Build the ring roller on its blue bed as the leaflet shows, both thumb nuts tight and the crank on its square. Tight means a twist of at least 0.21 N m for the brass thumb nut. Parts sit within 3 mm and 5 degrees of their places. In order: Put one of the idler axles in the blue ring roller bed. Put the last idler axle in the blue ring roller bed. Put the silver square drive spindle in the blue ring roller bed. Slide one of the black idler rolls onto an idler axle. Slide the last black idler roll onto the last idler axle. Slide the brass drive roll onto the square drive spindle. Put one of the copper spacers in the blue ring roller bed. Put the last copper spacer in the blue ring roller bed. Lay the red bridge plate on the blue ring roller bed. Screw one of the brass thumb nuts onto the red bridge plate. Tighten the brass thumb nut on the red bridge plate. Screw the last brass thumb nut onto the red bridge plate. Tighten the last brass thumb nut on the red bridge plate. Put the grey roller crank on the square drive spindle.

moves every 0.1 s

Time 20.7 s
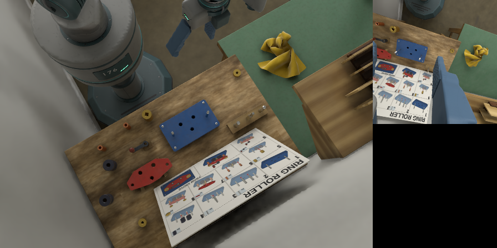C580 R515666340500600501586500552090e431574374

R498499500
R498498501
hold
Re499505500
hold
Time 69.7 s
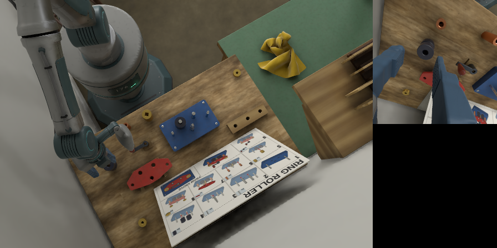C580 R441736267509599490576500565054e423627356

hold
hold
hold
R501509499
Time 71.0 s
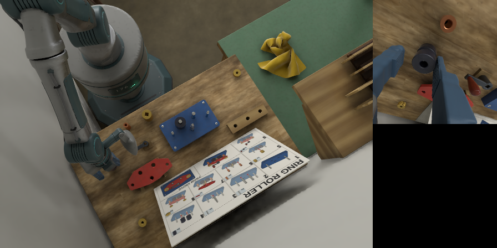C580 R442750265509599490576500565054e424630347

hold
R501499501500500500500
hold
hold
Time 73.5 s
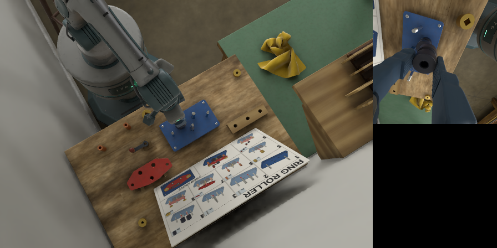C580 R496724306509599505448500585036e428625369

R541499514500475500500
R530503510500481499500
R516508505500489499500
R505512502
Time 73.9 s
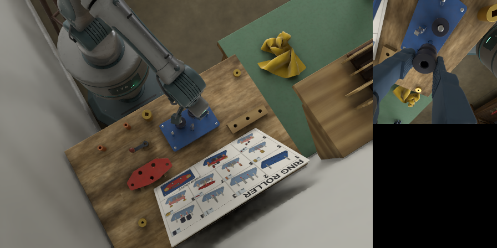C580 R507726309507599507429500571036e435627364

R500509500
hold
hold
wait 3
R498499500
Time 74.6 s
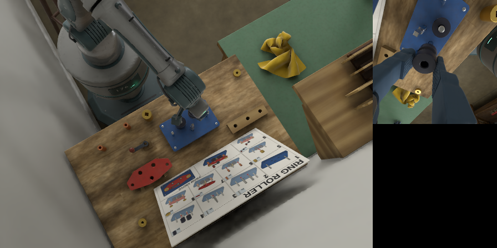C580 R506728309508599507429500571036e436627364

hold
hold
hold
R499498501501500499500
R498498500502499498500
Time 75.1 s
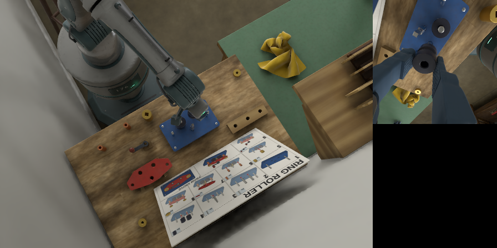C580 R506728309508599508429500571036e436627363

R498500500502499498500
R499502500501500499500
R499504500
R499505501
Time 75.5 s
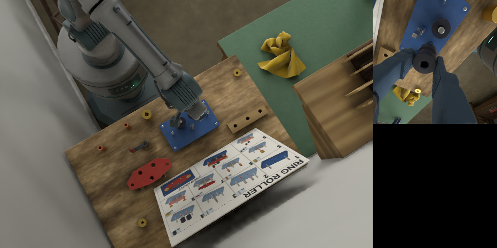C580 R506729309510599510429500570036e436627363

R499505501
hold
hold
R499504501
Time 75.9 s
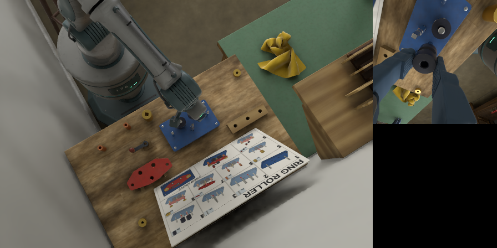C580 R506730309511599509429501570036e436627363

R499505501
R499506501
R499508501
hold
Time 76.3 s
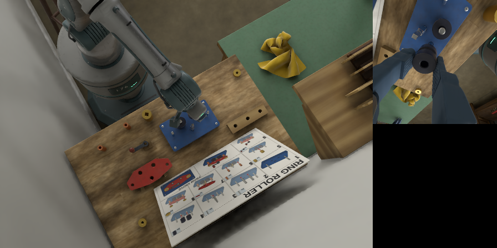C580 R506730309511599509429502570037e436627363

R498507502
hold
hold
R499499502
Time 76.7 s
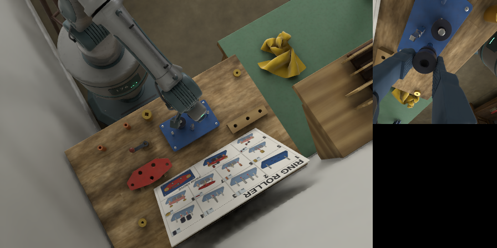C580 R506732309510599510429500570036e437628362

hold
R499502501
R499509501
R499517501
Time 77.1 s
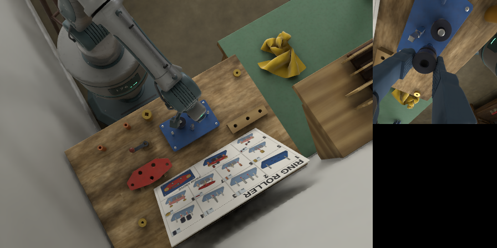C580 R506734309510599509429501570037e437628362

R500524501
R500523501
R499516501
R499509501
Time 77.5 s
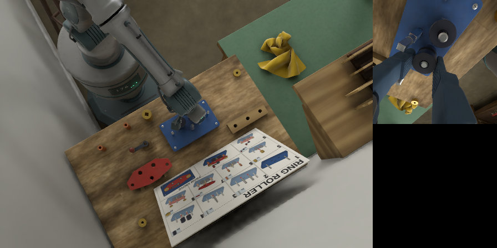C580 R506743309510599509429500570036e440629359

R499506501
R499504500501500500510
R498501500501500500508
R498500500
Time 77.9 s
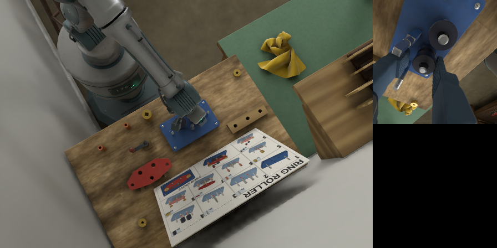C580 R506744309510599510429500570046e441629358

hold
hold
hold
R499490501
R498481502
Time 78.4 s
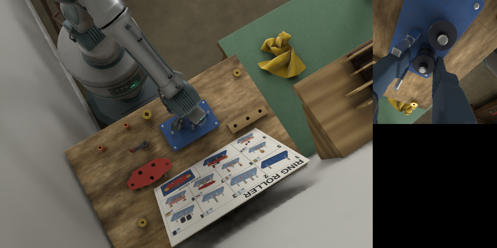C580 R506743309510599510429500570045e441629358

R498472502
R496467502500502500500
R486464502502510498500
R473467502503519496505
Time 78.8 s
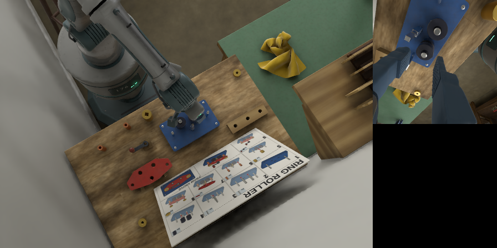C580 R504730310511599510433500575045e434627364

R459479503504529493500
R452493504505535492500
R450500503504537491500
R451503502502536491500
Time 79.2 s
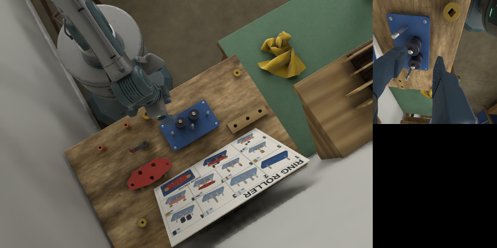C580 R485725311528596507476500597050e419625379

R457510503501532492500
R466517502500525494500
R481521500500514497500
R493520500
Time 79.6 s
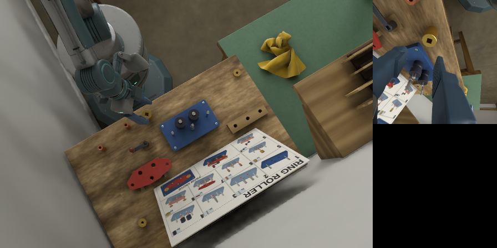C580 R470732311538592496513499599050e415625390

R499512500
hold
hold
hold
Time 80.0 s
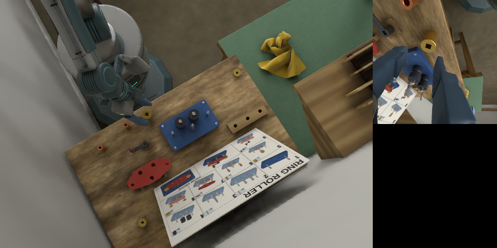C580 R470735311537593496513499599050e415625389

hold
R500500501500501500500
R501505501
R503513500500502500500
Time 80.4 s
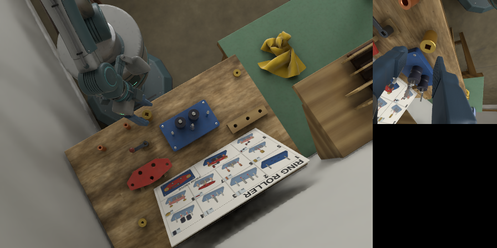C580 R471737311537593495514499599050e415625388

R505520499500503500500
R506523499500503500500
R506521498
R504518498
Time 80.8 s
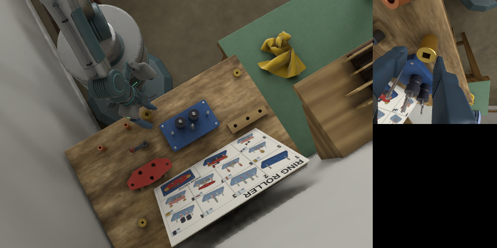C580 R473746310536593494517499598050e419625380

R502511498
hold
hold
R499499501499500500470
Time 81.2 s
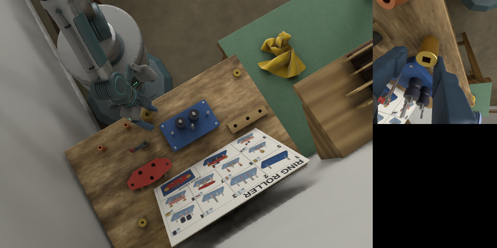C580 R473748309537593494517499598050e420625377

hold
hold
R500499501
hold
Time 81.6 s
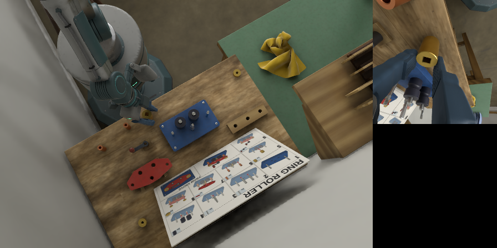C580 R473748309536593494517500598032e420625377

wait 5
R501499502
hold
hold
hold
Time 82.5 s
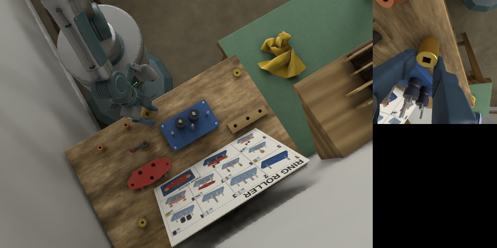C580 R474748310536593494517500599032e420625377

R499491501
R499482501
R499472501
R501466500500501500500
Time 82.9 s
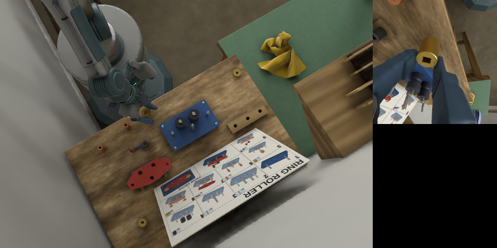C580 R474742310537593494517500598032e417625382

R509461496500506500500
R519459491500512500500
R531465486500519500500
R540473483499525499500
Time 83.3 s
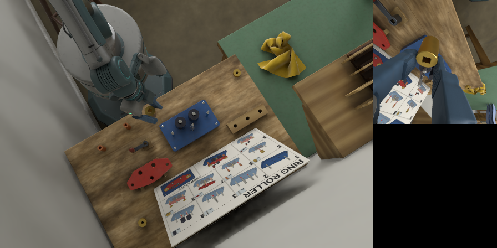C580 R481727306534593488534500594032e414625387

R546479481499528499500
R546481481499529498500
R546483481500529498500
R543484482500528498500
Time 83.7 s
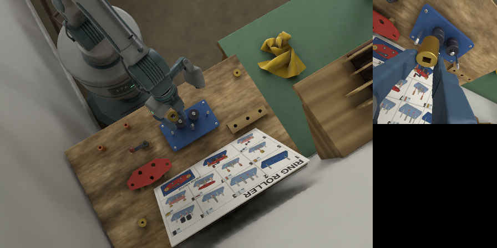C580 R501719298526593475570500572032e421625377

R536488484499524499500
R527494489499519499500
R515503494499510498500
R504509498500503499500
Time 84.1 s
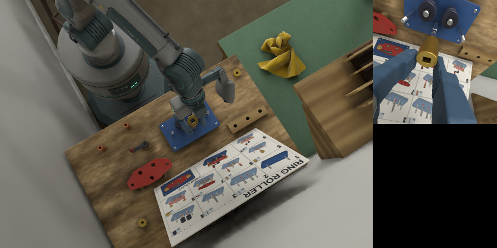C580 R514718292519593468586500550032e431626369

R498507501
hold
R498498501
hold
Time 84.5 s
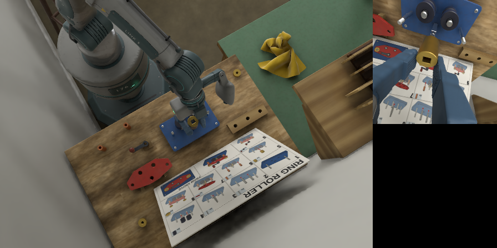C580 R513720292519593468587499550032e432626369

hold
hold
hold
R498498500
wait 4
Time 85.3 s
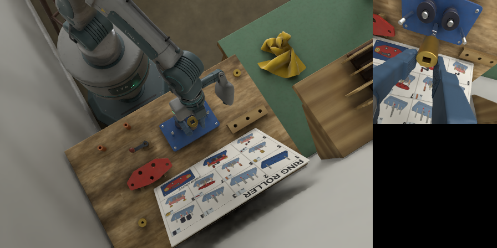C580 R513720292519593468587499550032e432626369

R500499500499501500500
R500501500
R499503501
R499504501
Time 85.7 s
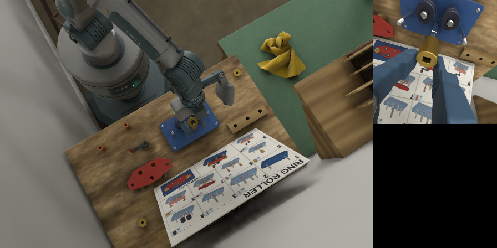C580 R513722292519593467587500549032e432626369

R499504501
R499504500
R498504501
R498504501
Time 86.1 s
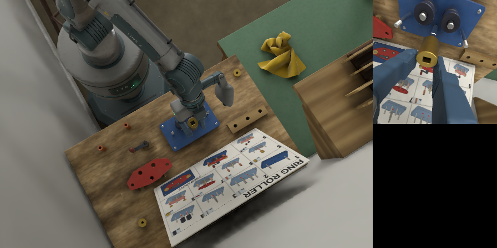C580 R513724292519593467587500549032e433626368

R499503501
R499503500
R499504500
R499504501
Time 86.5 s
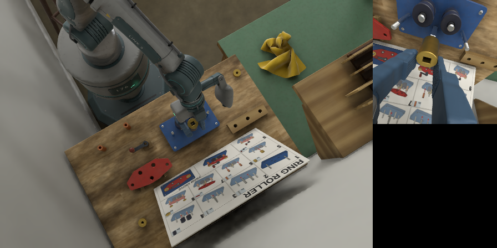C580 R513727292519593467587500549032e434626367

R499504501
R499503501
R499503501
R499504501
